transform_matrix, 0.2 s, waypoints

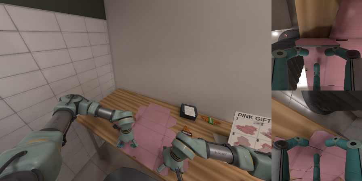R 358 -36 829, 2 14 -99, 13 98 14, 46, tips 0 -31 133, 27 16 133, -27 15 133. L 386 206 820, 0 0 -100, 92 38 0, 46, tips 0 31 133, 27 -16 132, -27 -15 133. Base. Camera 109 35 1426, 79 32 -53, 38 -93 0
right matrix: -0.991 0.130 0.019 0.358 0.131 0.982 0.137 -0.036 -0.001 0.138 -0.990 0.829; gripper: 0.046; thumb: 0.000 -0.031 0.133; index: 0.027 0.016 0.133; middle: -0.027 0.015 0.133
left matrix: -0.384 0.923 0.003 0.386 0.923 0.384 0.001 0.206 0.000 0.003 -1.000 0.820; gripper: 0.046; thumb: 0.000 0.031 0.133; index: 0.027 -0.016 0.132; middle: -0.027 -0.015 0.133
base: 0.000 0.000 0.000

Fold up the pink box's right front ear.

right matrix: -0.991 0.129 0.019 0.357 0.130 0.982 0.137 -0.037 -0.001 0.138 -0.990 0.814
left matrix: -0.385 0.923 0.003 0.386 0.923 0.385 0.001 0.206 0.000 0.003 -1.000 0.806; thumb: 0.000 0.031 0.132
